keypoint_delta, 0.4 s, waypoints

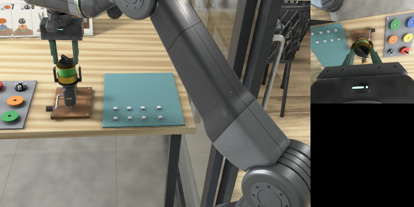R -237 552 933, 0 100 0, -100 0 -5, 47. Base. Camera 734, 3 60 80, 100 -4 0

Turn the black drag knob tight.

R500499500497501518504501483 B500500500
